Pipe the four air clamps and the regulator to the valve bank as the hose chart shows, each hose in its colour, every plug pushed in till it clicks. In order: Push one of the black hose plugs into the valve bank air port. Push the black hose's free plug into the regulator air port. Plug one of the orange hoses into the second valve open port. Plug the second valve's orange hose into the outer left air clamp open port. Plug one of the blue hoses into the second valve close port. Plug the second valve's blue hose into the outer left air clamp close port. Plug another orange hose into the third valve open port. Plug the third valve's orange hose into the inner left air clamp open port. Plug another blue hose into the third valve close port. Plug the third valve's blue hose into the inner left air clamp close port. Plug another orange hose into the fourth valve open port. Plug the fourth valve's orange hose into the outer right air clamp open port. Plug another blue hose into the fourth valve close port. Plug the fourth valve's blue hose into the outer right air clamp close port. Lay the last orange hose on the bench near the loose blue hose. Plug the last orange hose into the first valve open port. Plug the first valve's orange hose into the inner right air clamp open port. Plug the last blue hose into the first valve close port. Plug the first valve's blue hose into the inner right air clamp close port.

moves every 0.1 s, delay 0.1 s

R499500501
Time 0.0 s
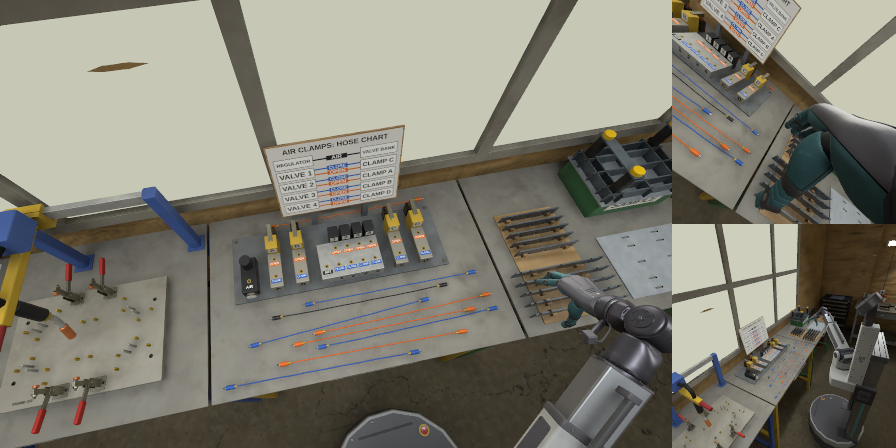C562 R633710307500600500475500597093t515490622i521603619m504605623r487605619l472601598e628671264

B496503499
B487509496
B475518492
B465525489
B460529487
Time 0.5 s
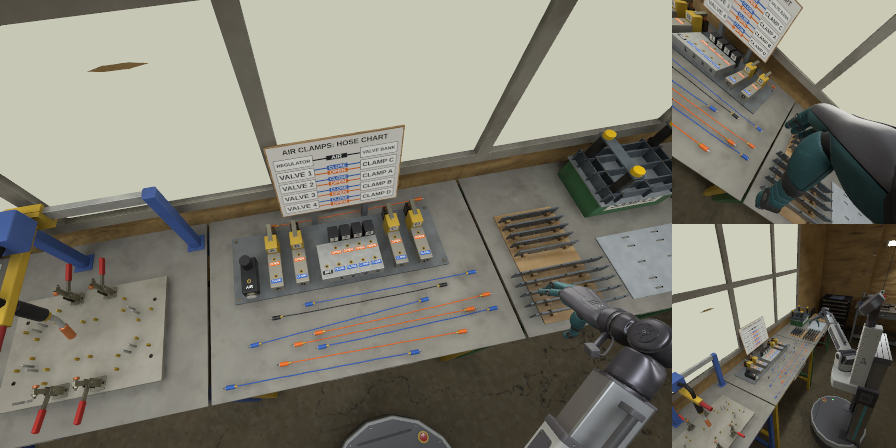C562 R632710294500600500477500597093t515490622i521603619m504605623r487605619l472602598e626670251

B460529487
B464527488
B471521491
B482512494
hold
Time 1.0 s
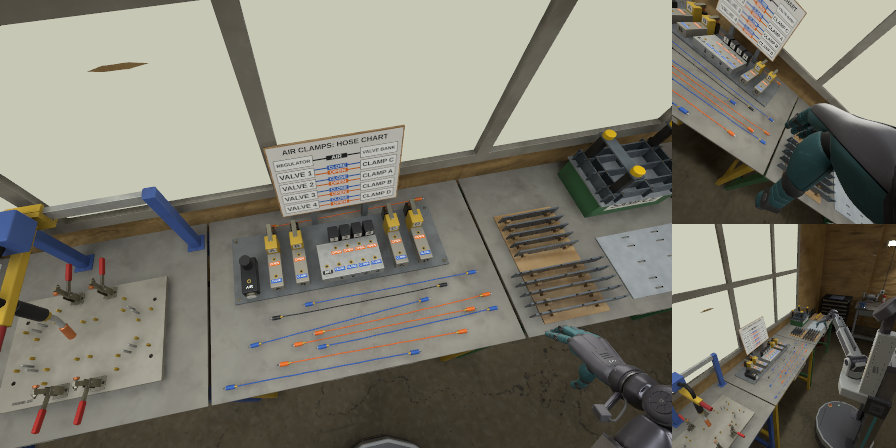C562 R628709271501600500481500598093t515490622i521603619m504605623r487605619l472602598e622671230

hold
hold
R500499499
hold
hold
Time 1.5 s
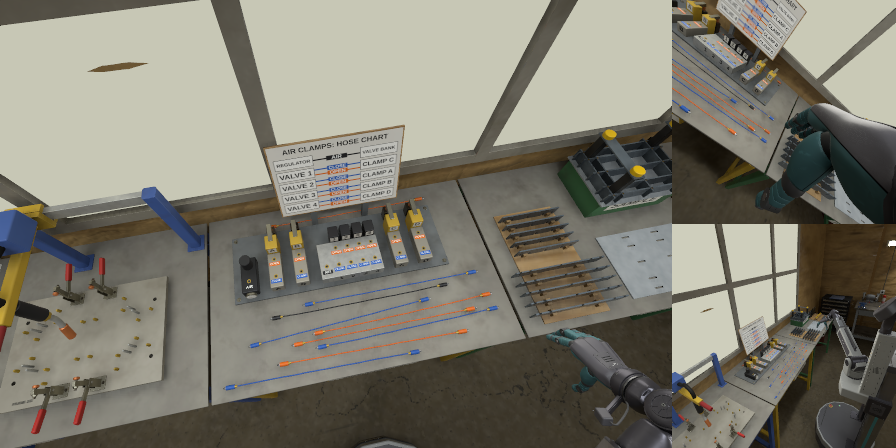C562 R629710271500600500481500598093t515490622i521603619m504605623r487605619l472602598e622671229

hold
E500499
E496489
E491475
E487466
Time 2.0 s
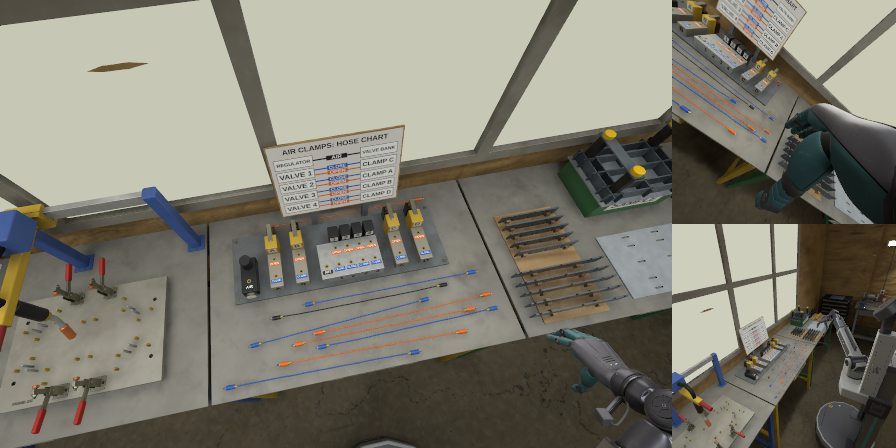C562 R629710272500600500481500598093t515490622i521603619m504605623r487605619l472602598e622671229

E490473
hold
hold
hold
hold
hold
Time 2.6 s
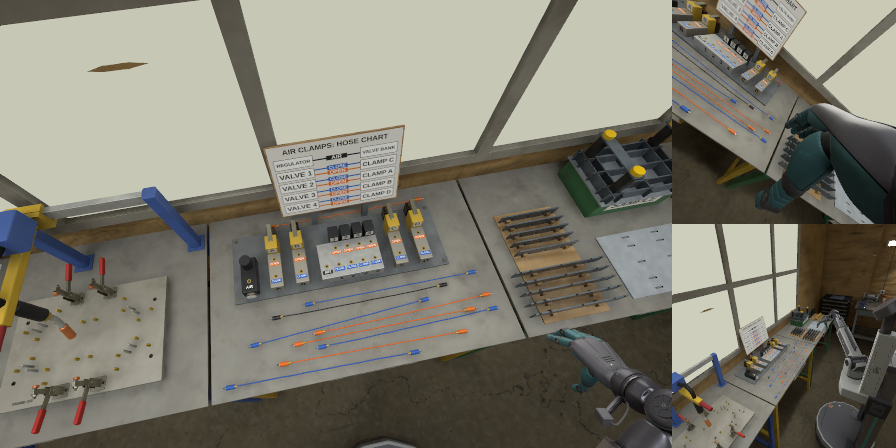C562 R629710272500600500481500598093t515490622i521603619m504605623r487605619l472602598e622671229

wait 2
Ri499500500m500494501r500499500
Ri497500500m500474499r500482503l500494503
Ri496500500m501447484r501452496l501474507
Ri496500500m502443468r502439475l507445495
Rm502462467r503450462l509442475
Rr503474464l507463469
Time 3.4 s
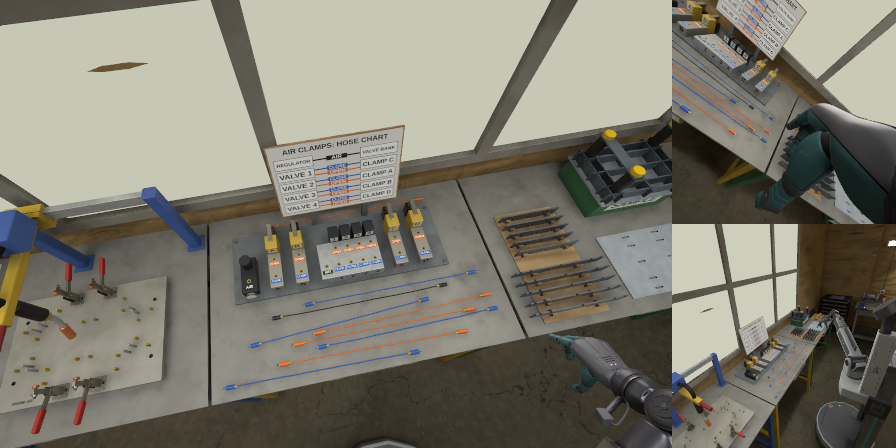C562 R629710272500600500481500598067t515490622i516603619m506541596r489540599l478547596e622671229

Ri499500500m501495491r501491481l504486480
Rr501499494l502497493
R498500502t500502500i500499500r500499497l502498494
R490502505t500505500i500496501
R480505509500500499500t500508500i500493502
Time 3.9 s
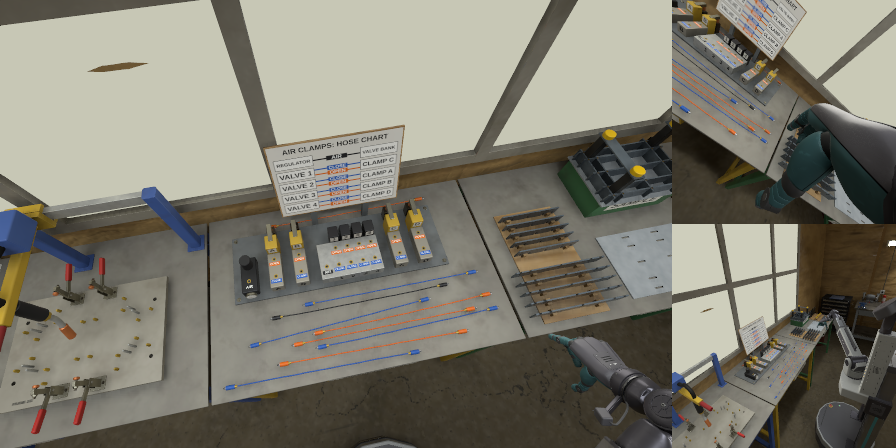C562 R627710272500600500481500598061t515492622i516602619m507536587r491531579l481532572e620671230

R467509514t500510500i500491503r500500499
R457512518500500499500t500511500
R452513520501500498500t500511500i500494501
R452513520t500511500i499494501
R451513520500500499500t500509500i499492501
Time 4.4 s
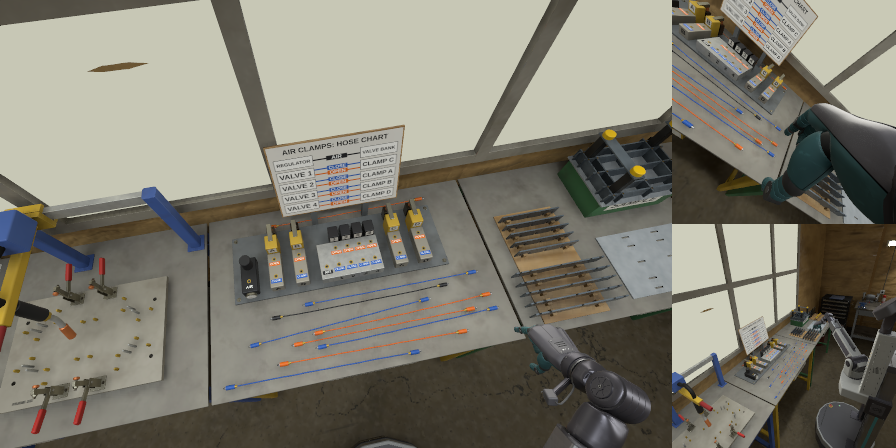C562 R606716282503600501481500598039t515509622i515590622m507536587r491531578l481532571e601676236

R452513520500500499500t500506500i500492501
R452513520501500499500t500504500i500491501
R452513520501499499500t500504500i500490500
R452514520501499499500t500504500i500490500
R453515520501500499500t500505500i500492500
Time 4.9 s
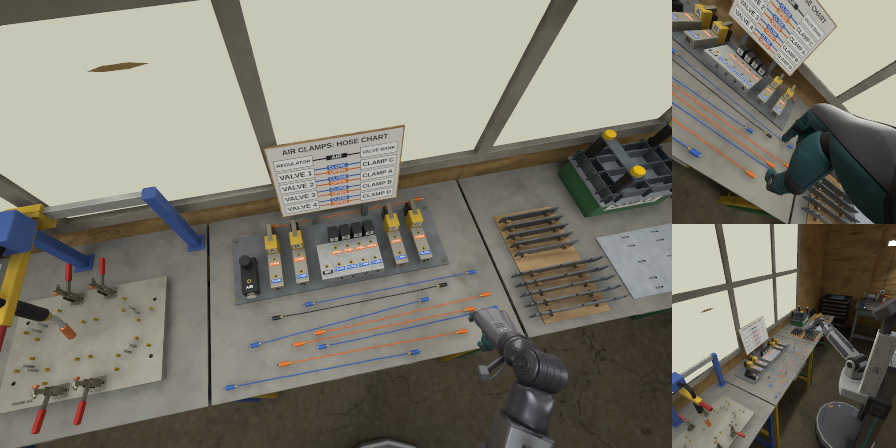C562 R581723293506600501481500598023t515517622i515575623m507536587r491531578l481532571e579682245

R454516520501500499500t500506500i500494500
R453517520501500498500t500507500i500494500
R453517520t500507500i500494500
R455518519500500499500t500504500
R455519519t500505500
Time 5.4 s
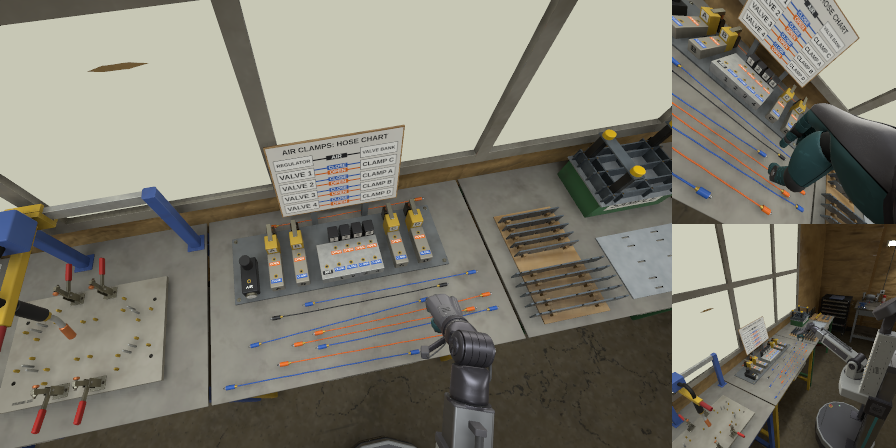C562 R556732304509600501481501598010t515526622i515566623m507536587r491531578l481532571e558689254

R455520519501500499500t500503499i500496500
R455520519t500509497i501491498m500499497r500499497l501500498
R455521519501500499500t500501500i500499500m499500500r500500499l501500500
R455521519501499499500i500504501m500501501
R456522519501499499500r500500501
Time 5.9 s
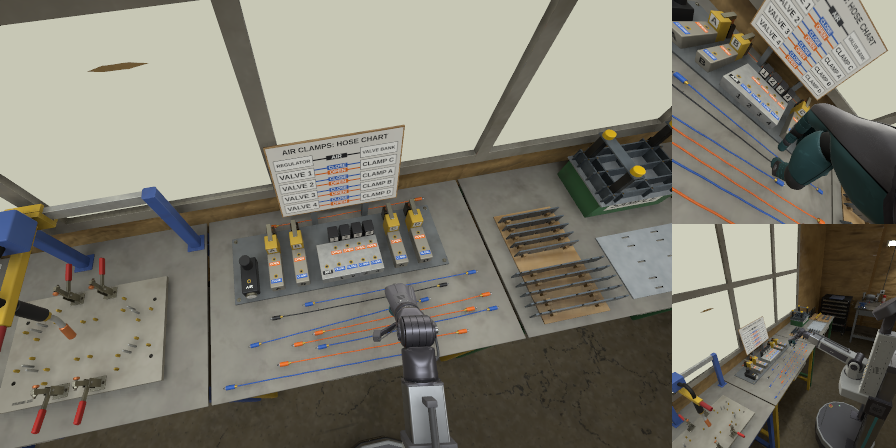C562 R532743315512599502481500598004t515531622i516563622m506536586r491531577l482532570e537698263

R458521518500500499500
R462518516500500499500
R472514512
R482508508501500500500
R492504504
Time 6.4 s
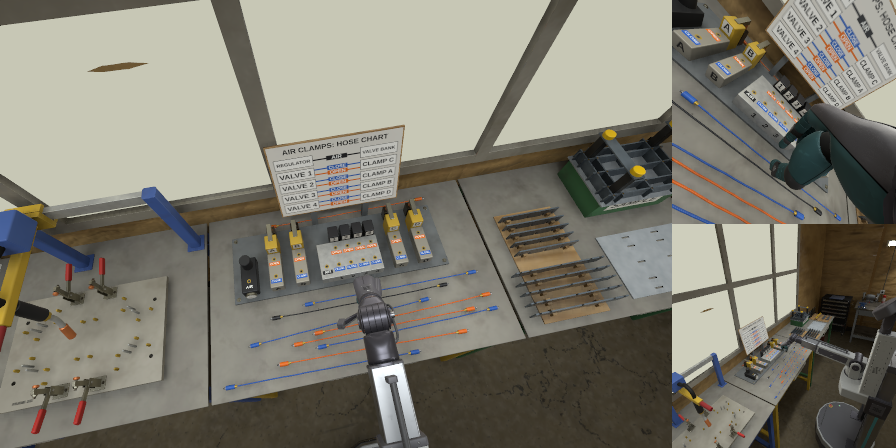C562 R515752323514599502481500598006t515530622i516565623m507537587r491531578l482532571e522705271

hold
hold
R501500500
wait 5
R501500501
hold
R501500501
hold
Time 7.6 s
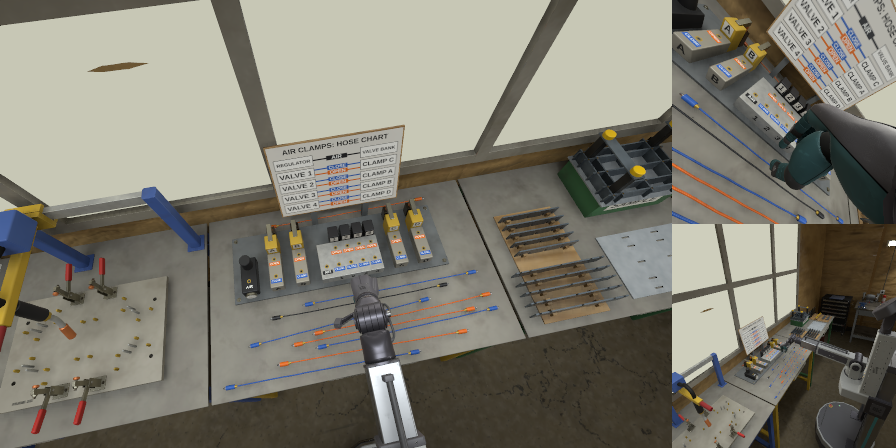C562 R515752323514599503481500598006t515530622i516565623m507537587r491531578l482532571e521705271

hold
R509500503501500498500
R519500506501499495500
R531502509502499492500
R541504511503500489500
R547507513503500487500
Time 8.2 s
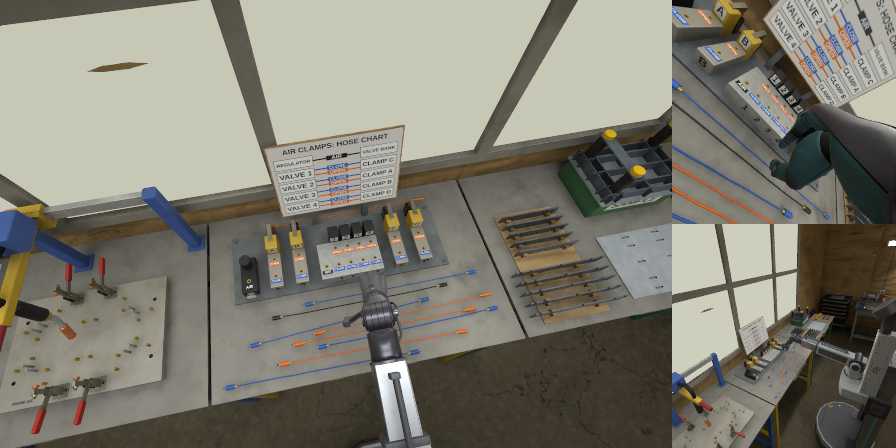C562 R528753326524597505480500598006t515530622i516565623m507537587r491531578l482532571e528707272

R548509513503499487500
R549510513503499487500
R549510513504499486500
R548510514504499486500
R549511514503499486500
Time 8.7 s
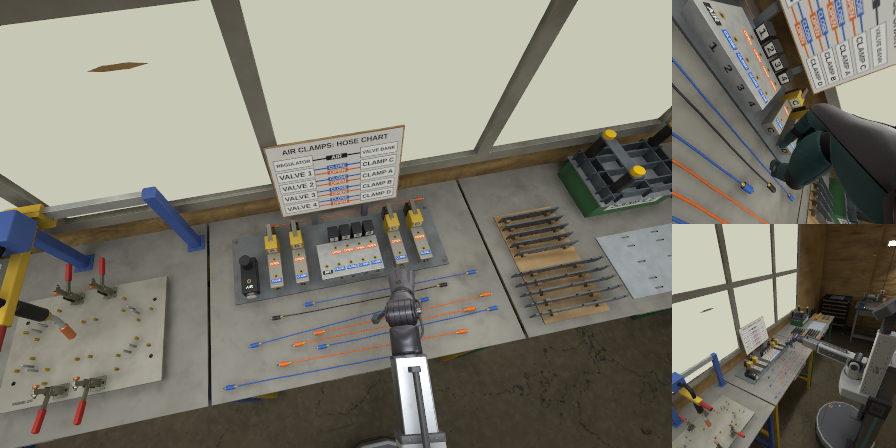C562 R554757332547588511478500598006t515530622i516565623m507537587r491531578l482532571e541714276

R548513513503500487500
R546515512504500487500
R540522511504499487500
R533527509503499488500
R527531508503499490500
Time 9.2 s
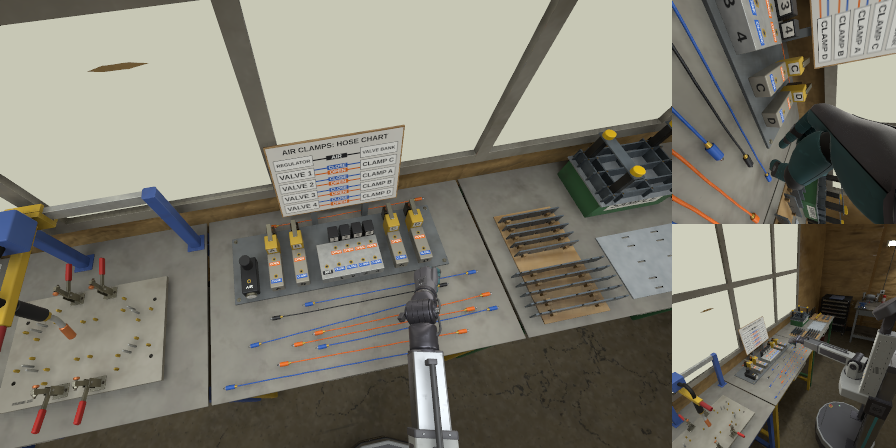C562 R578767338565574515477500597006t515530622i516565623m507537587r491531578l482532571e552727279

R521530506502500492500
R514523504502500494500
R508515503501500496500
R504507501
hold
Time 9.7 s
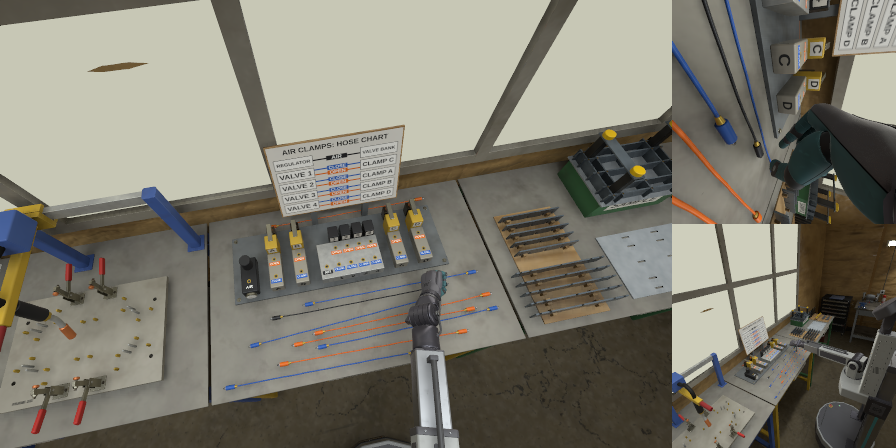C562 R585777340572567517477500597006t515530622i516565623m507537587r491531578l482532571e556738280

hold
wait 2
R503505502
R506511504501501500500
R509516505501502500500
R509517505501503500500
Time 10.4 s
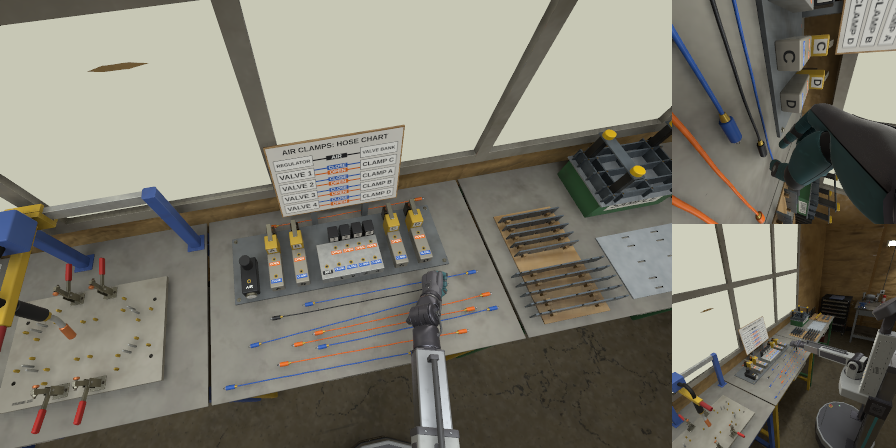C562 R587780340572567517478499598006t515530622i516565623m507537587r491531578l482532571e557742281

R505516503
R501513501
R500509500
R500506500
hold
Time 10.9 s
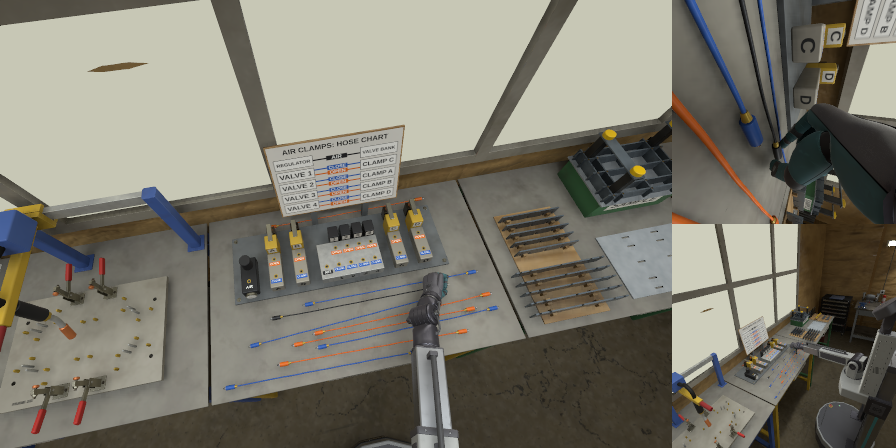C562 R589787341573567515480499598006t515530622i516566623m507537587r491531578l482532571e558747282

hold
hold
R500501501
R500502501
Rt500501500
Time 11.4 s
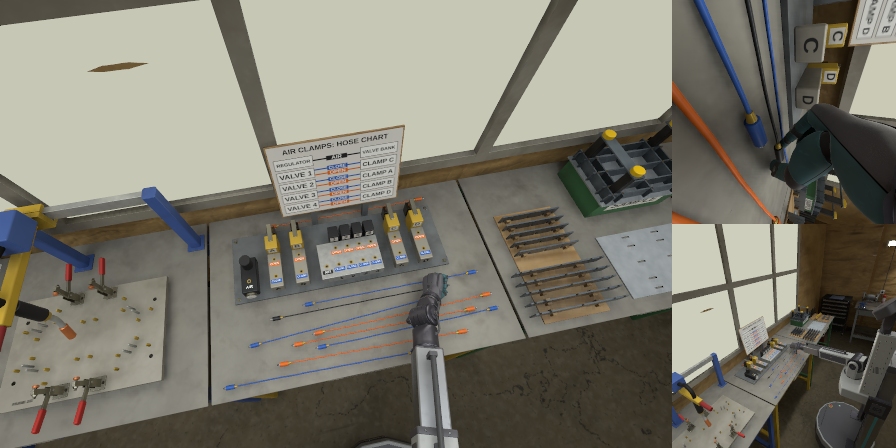C562 R589787341573567515480499598007t515530622i516566623m507537587r491531578l482532571e558747282

hold
hold
R500500503t502501500
R500499505
R499501505
R499503504
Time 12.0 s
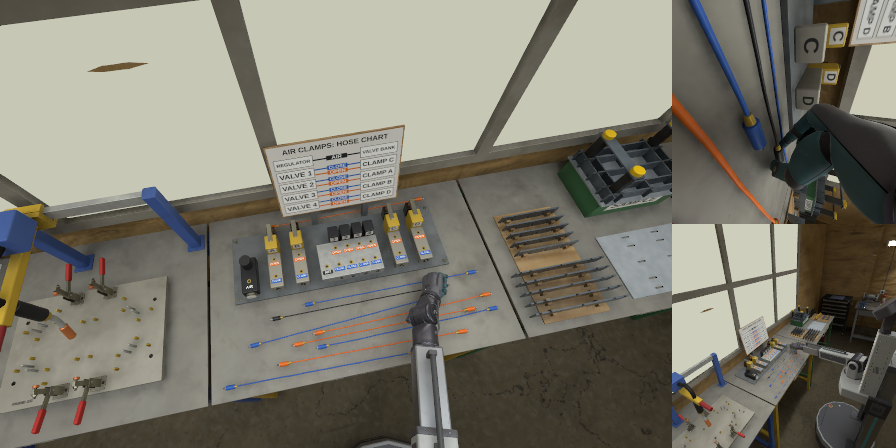C562 R589787342573567515480499598006t515530622i516566623m507537587r491531578l482532571e558747284

hold
Rt503501500
hold
Rt504501500i499500500
Rt503503500i500498500
Rt502506500i500495499
hold
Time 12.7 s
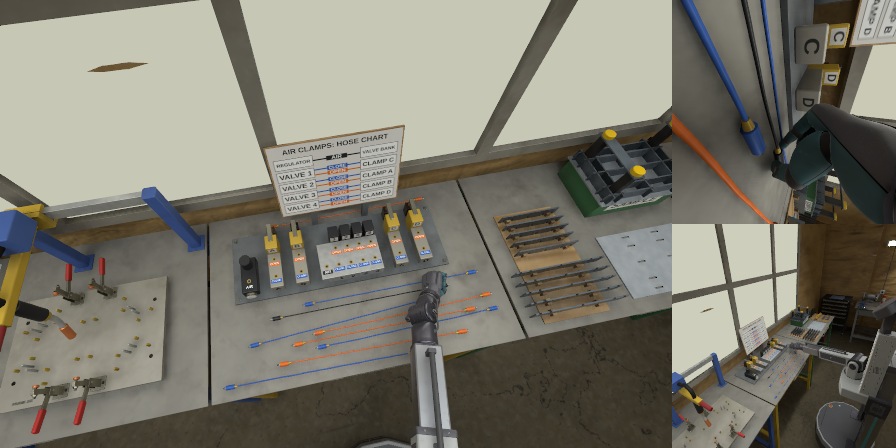C562 R588788343573567515480499598006t513530622i516564623m507537587r491531578l482532571e557748284

Rt502506500
Rt503506499i500502500
Rt503506499
Rt503504499i500503501
Rt503508497i501495499m500498497r500499497l501500498
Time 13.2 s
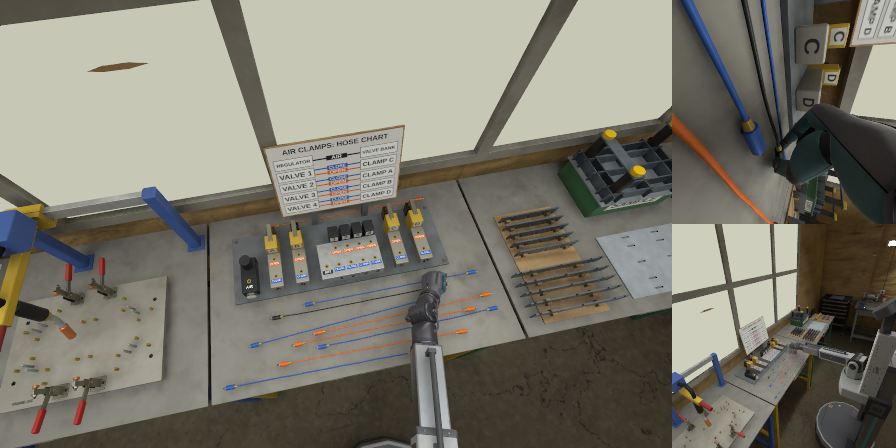C562 R588788343573567515480499598000t513536622i516563622m507537587r491531578l482532571e557748284

Rt504515494i502488498m500498496r500499496l502499496
Rt504515494i502487497m500498496r500499496
Rt503514494i502487496m500498496r500499496l502499496
Rt503516494i502484496m500498496r500499496l502499496
Rm500498496r500499496l501499496
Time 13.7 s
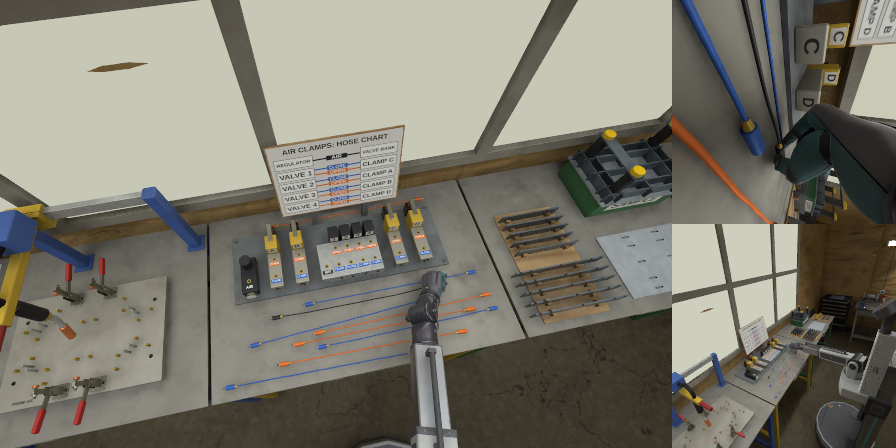C562 R588788343573567516480499598000t514539621i516563622m506535583r492530574l483531565e557748284

Rm500498496r500499496l501499496
Ri502486496m500499496r500499496
Rt504519492i503484495m500499496r500499496l501500498
R501500500t504520491i503482494m500499496r500499496
R501498500i503481494m500499496r500500496l500501499
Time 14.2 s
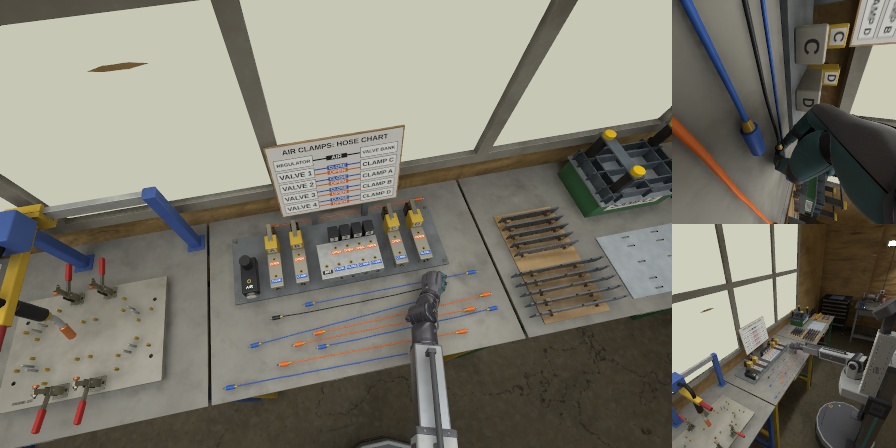C562 R588788343573567516480499598000t513539621i516562622m506534579r492528569l484529560e557748284

R500490500t503517493i502484495m501499496l500501499
R499480500t502511496i501491498m501499496r500500497l500501499
R496470500501502505500t502509497i501493498m500499496r500500497l500501499
R491463499502504510500m500499496
R486460497502506514500t502508497i501491498m500500496r500501498
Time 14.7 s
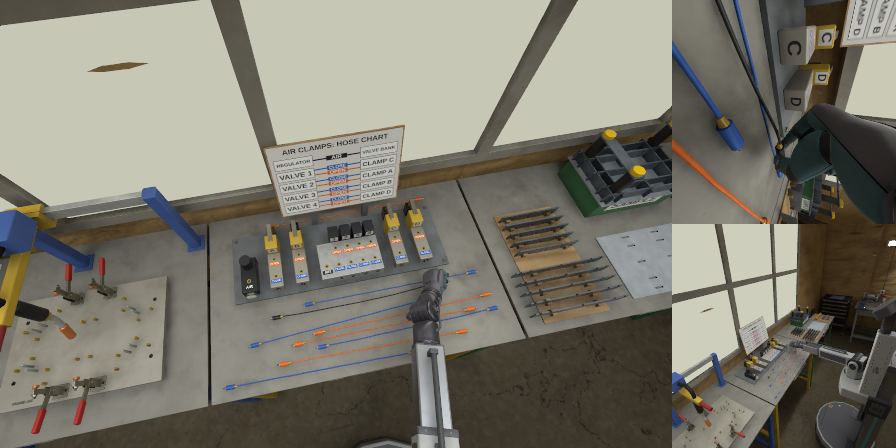C562 R587778343570570515482497598000t514539621i516563622m507532573r492528565l483531557e557736283

R481461496503506515500r500501498
R474464495503507516500t502509497i502490498l501500500
R467466493503507517500t501508497i501491498
R463468492503507517500t501509497i501490498
R462472492503507517500t502512496i502488497
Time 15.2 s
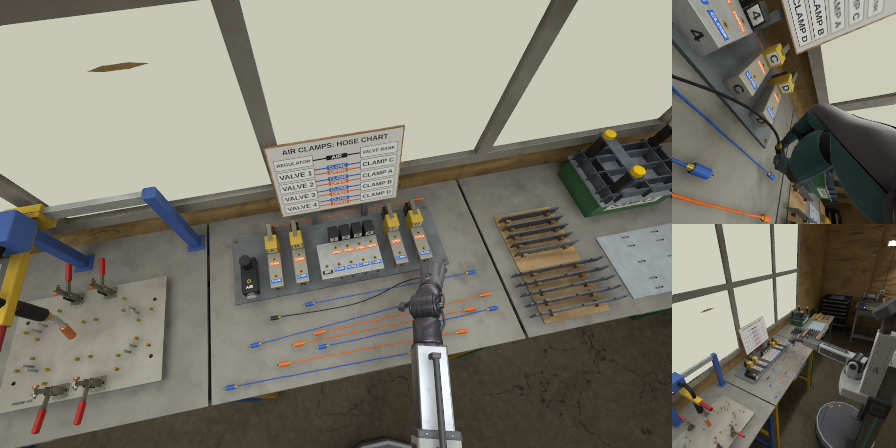C562 R573759340548587513497487599000t514539621i516563622m507533570r492529564l483531556e550717280

R458476492503507518500t502514495i502486497
R457482493503508518500t503516494i503484496
R454488493503508518500t503518492i502482495
R453493493503507518500t504521491i503481494
R451497493503507518500t504521490
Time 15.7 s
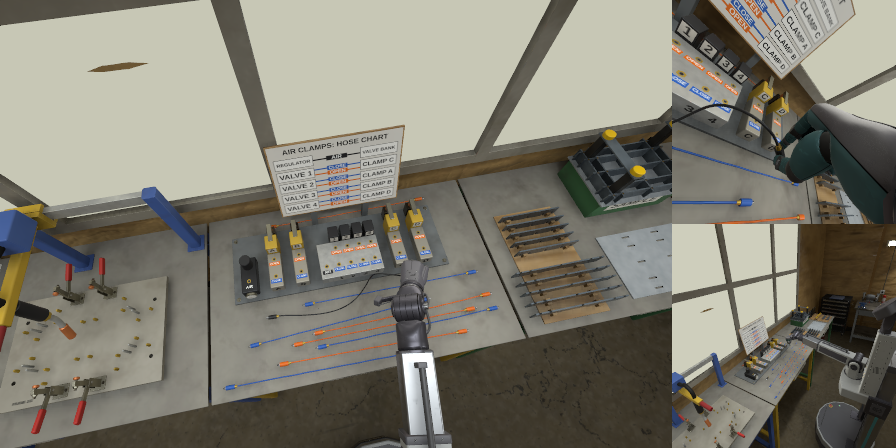C562 R548749336520597515516482597000t513539622i516561622m507533570r492529564l483531556e537708276

R450500494503507518500
R451501494503507518500
R451500494503507519500
R452500498503507519500
R455501503503507518500t506519492
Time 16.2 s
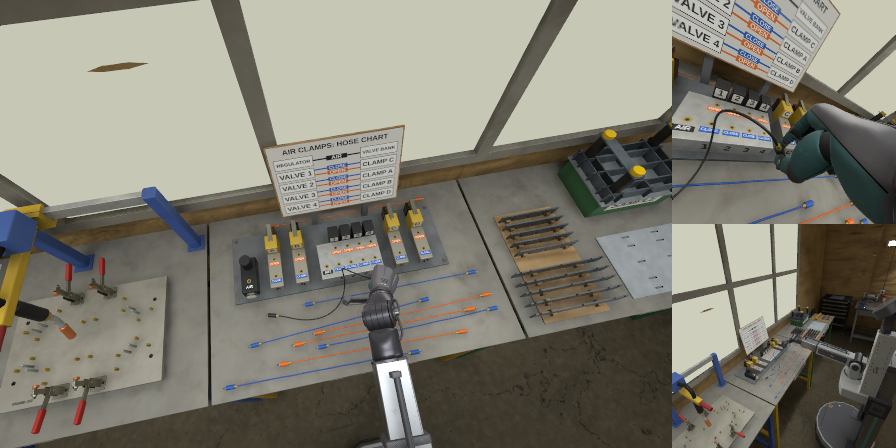C562 R520748334490597522535483592000t512540621i518562622m507533570r492529564l483531556e522708272

R458502511503507518500
R460503518503507518500
R464503526503507518500
R467503532504507518500
R470506535504507518500
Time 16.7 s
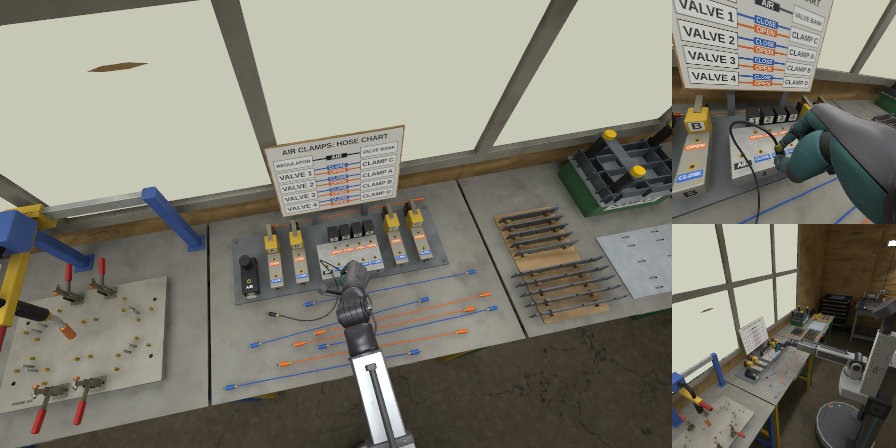C562 R497749344463587531551491585000t513539622i518562622m507533570r492529564l483531556e510713280

R474510533503507517500
R483519523503505512500
R492528511502503508500t506520491
R499526503
R501518501501501502500t506517493i500484495
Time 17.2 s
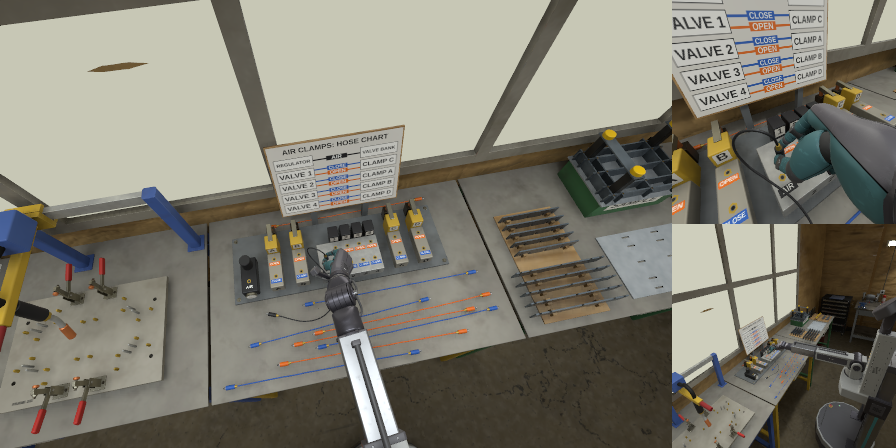C562 R487759356447575539560500580000t513539622i518562622m507533570r492529564l483531556e506724288

R502509500t506511496i499491498
R501503500t505509497i499493498
Rt503509497i501492498
Rt500508497
hold
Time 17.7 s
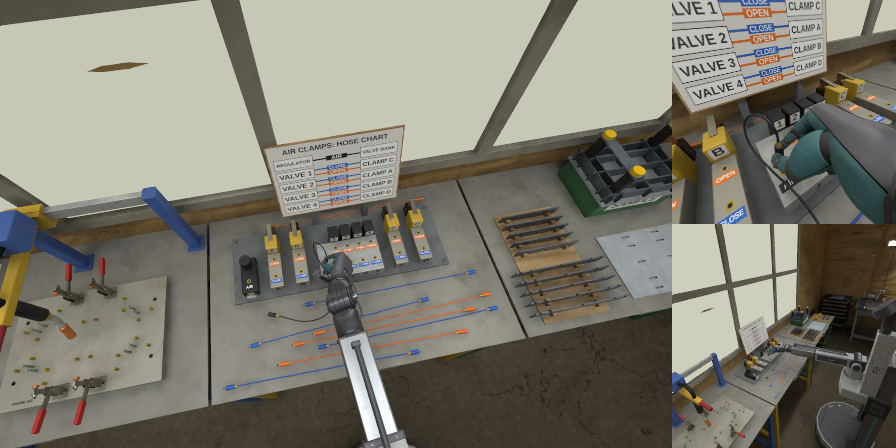C562 R487762356447574541560500580000t517539622i516563622m507533570r492529564l483531556e506727288

hold
hold
R501505499500500499500
R500511498500500498500
R500515498500500497500
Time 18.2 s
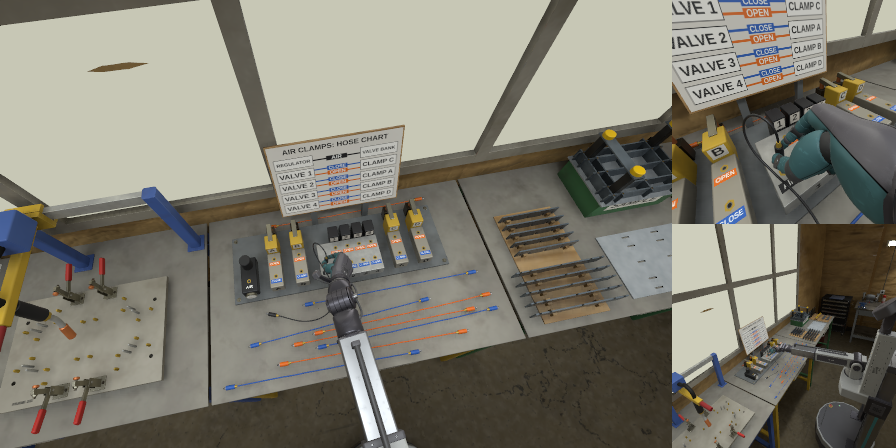C562 R487763356448575541560499580000t516539622i516563622m507533570r492529564l483531556e505729288

R500515498500500497500t499508497i501491498
R500513499500500498500
R501509500
R501506501
R501504501
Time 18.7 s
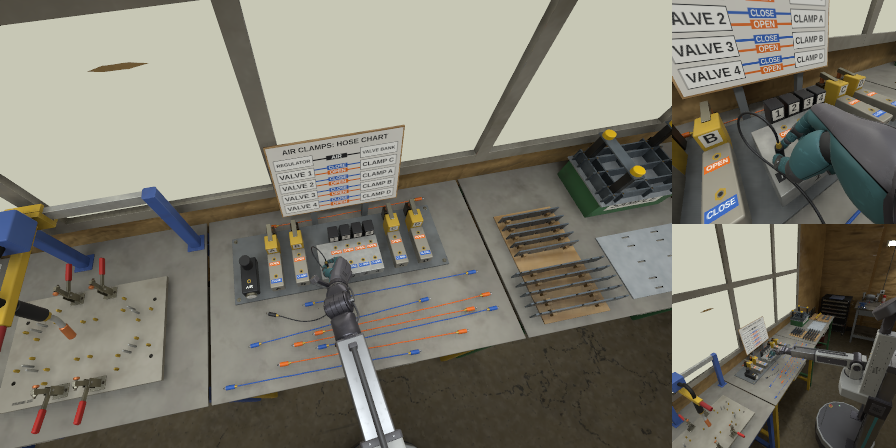C562 R487770355450577541560497580000t515539622i516563622m507533570r492529564l483531556e504733287

R501503500t500509497i502490498
R501503500t500511495i502487497
Rt500513494i502485496
Rt500516493i502484495
Rt501517493i503482495
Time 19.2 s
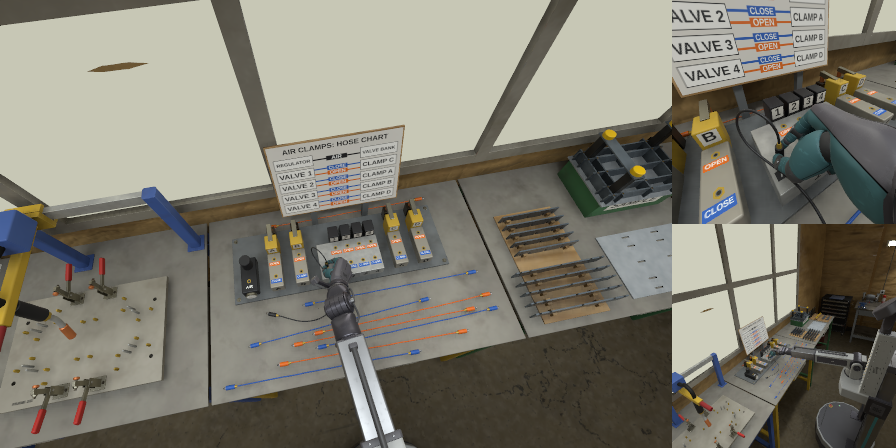C562 R487770355450577541560497580000t515539622i516562622m507533570r492529564l483531556e504734287

Rt501520491i503480494
hold
hold
hold
R500503502497500499500
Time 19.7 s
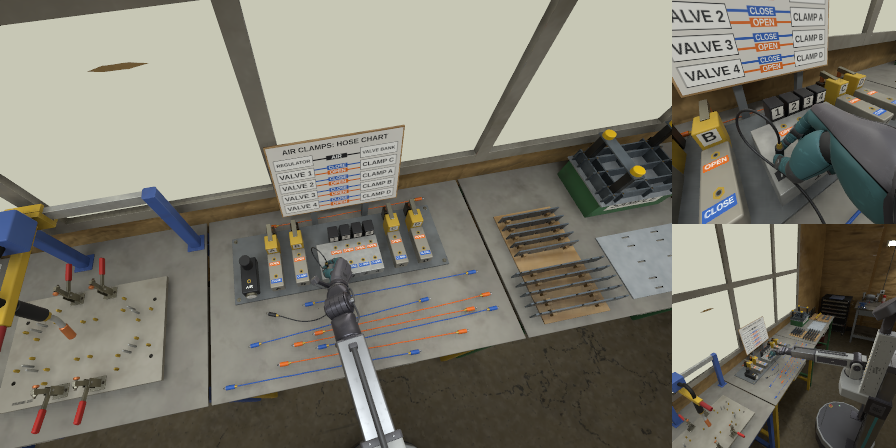C562 R487770355450577541560497580000t514539622i516562622m507533570r492529564l483531556e504734287

R500505502495500499500
R500507502496500500500
R500508502497500500500
R500509502
R500509502
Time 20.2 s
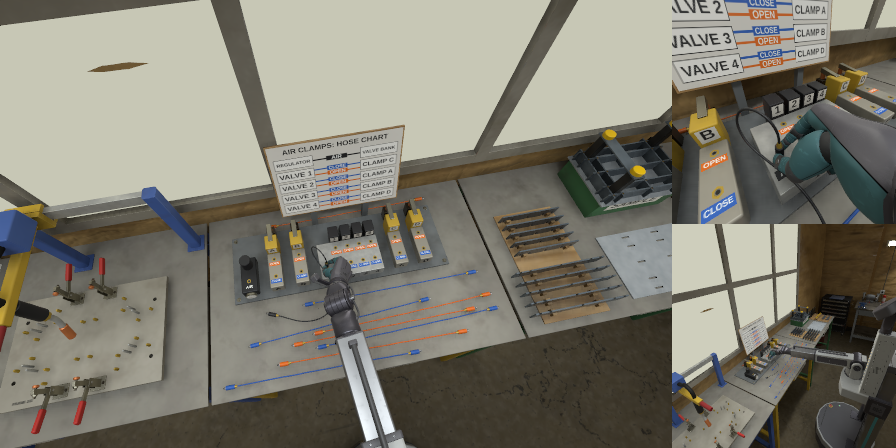C562 R487772356451579537560500580000t515539622i516562622m507533570r492529564l483531556e504733289

R500507501t500519492
hold
hold
R500504502t500514494i503485496
R500502502t500505498i501495499
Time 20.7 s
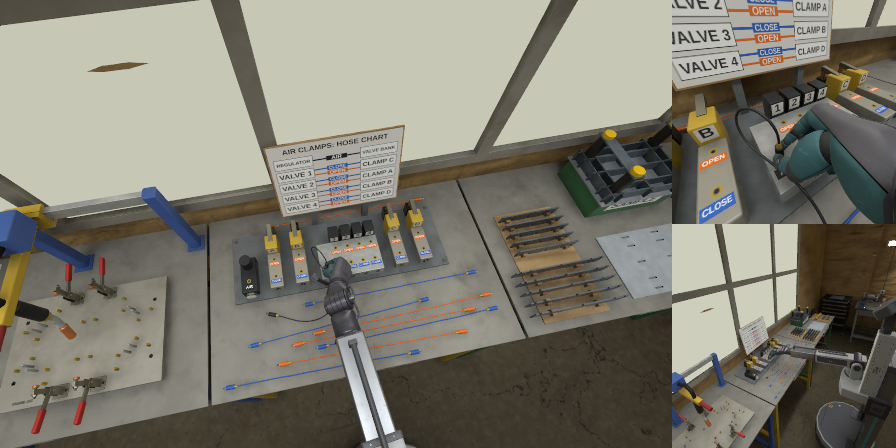C562 R487772356451579537560500580000t515539622i516562622m507533570r492529564l483531556e504733289

R500501501t500500499i500501500r500500501
R500499501t500500499r500500501
Rt500499500i499501500r500500499
R500499501r500500499
Rt500498500i499503500
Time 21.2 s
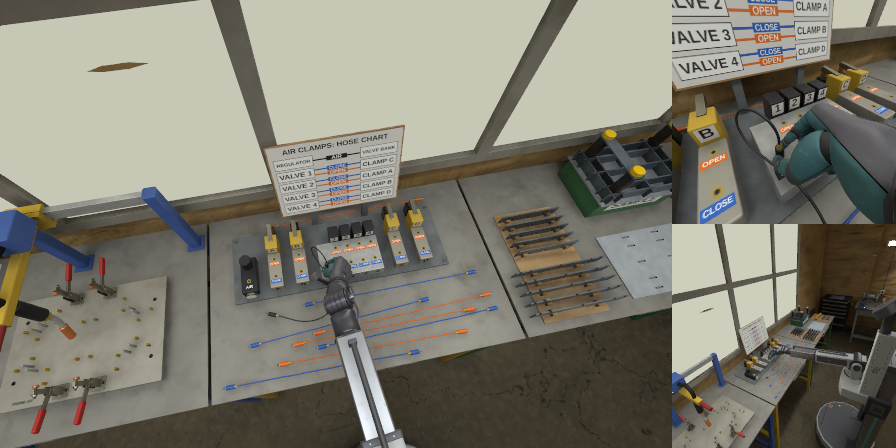C562 R487772356451579536560501580000t514536622i515564622m507533570r493529564l483531556e504733289

Rt501493500i500504501m500500504r499500503l500500502
R501499500t501494500i500503500m500500506r499500504l499500505
R503496499i500501500m500500508r499501509
R507491497i500498500m499502509l500501508
R512485494499498499500i500498500r500502507l500501507
R518480491499496497500m499503505r500502505l500501507
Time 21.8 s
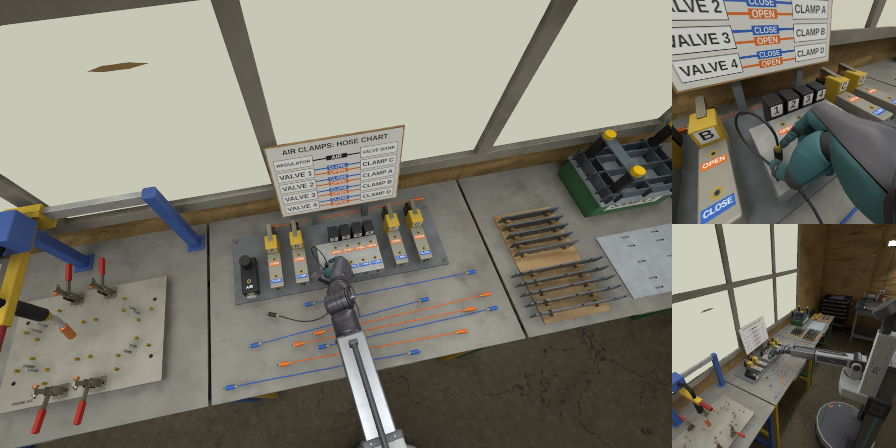C562 R488769355451579536560501580005t515530622i515567623m507534580r492530574l482531564e506729288

R526477490499493494500m500501503r500501503l500501502
R532475490499490491500m500502504l500501503
R533473490498487490500
R530471491498487490500
R520466491499490494500m500500501
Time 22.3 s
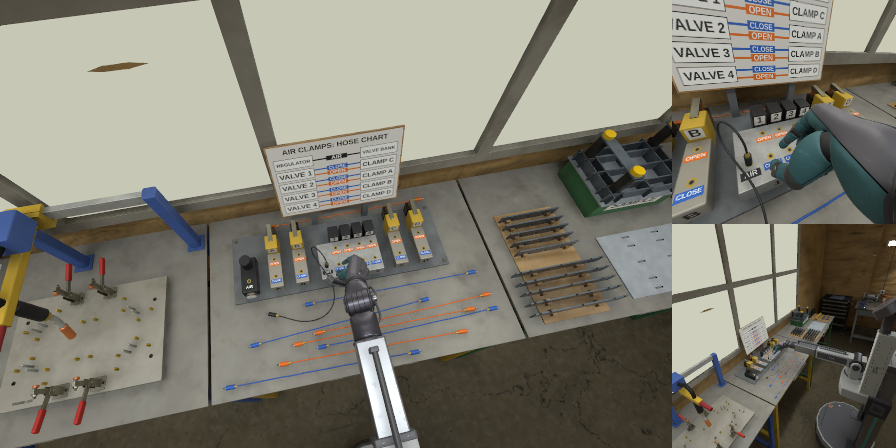C562 R503756348457587526545496589006t515530622i515565623m506536586r492531578l482532570e521715284

R507461491499493499500l500500501
R489465487499494502500
R473474483500495504500
R462487479501496505500
R456498475500496505500
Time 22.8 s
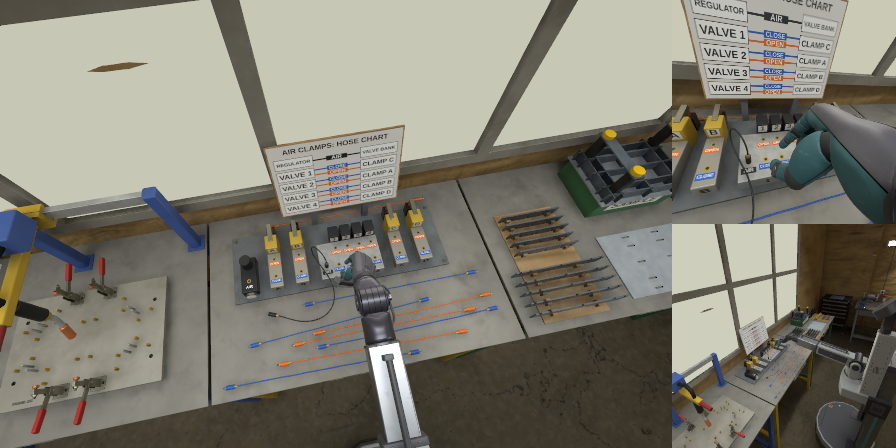C562 R498739341454587520534496594006t515530622i515565623m506536587r492531578l482532570e518703278

R455505474500496505500
R455509475500496505500
R457513476500496505500
R458518476500496505500
R460523476500496505500
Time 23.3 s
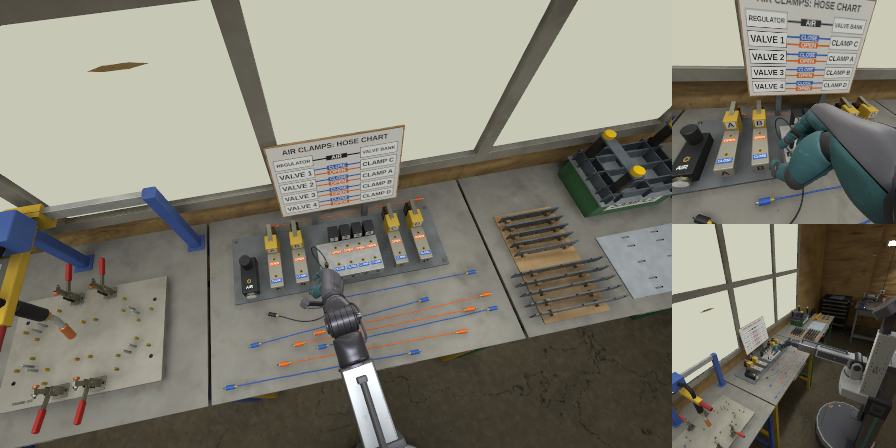C562 R474743327446582517528498596006t515530622i515565623m506536587r492531578l482532570e503709267

R461527477500496506500
R463529479500496506500
R465531480500496505500
R471534484500496504500
R478537487500497504500
